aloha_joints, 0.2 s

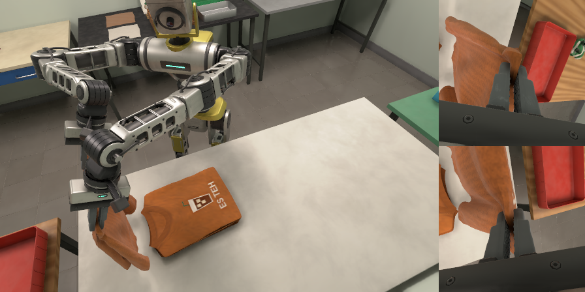R joints 109 22 -92 89 -106 94 -160, 552 -104 390, 51 -21 -84, 56 -66 50, 7. L joints 105 -7 -101 18 108 -69 68, 697 18 389, 47 -24 -85, 56 -67 49, 7. Torso joints 485. Base. Camera 815 366 912, -60 -19 -78, -25 97 -4
[1.830, -0.120, -1.760, 0.310, 1.878, -1.197, 1.184, 0.06, 1.908, 0.392, -1.609, 1.553, -1.844, 1.642, -2.790, 0.06, 0.485, 0.000, 0.000, 0.000]

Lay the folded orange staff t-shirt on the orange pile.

[1.826, -0.073, -1.769, 0.404, 1.863, -1.167, 1.233, 0.05, 1.891, 0.399, -1.613, 1.568, -1.847, 1.631, -2.775, 0.05, 0.484, 0.000, 0.000, 0.000]
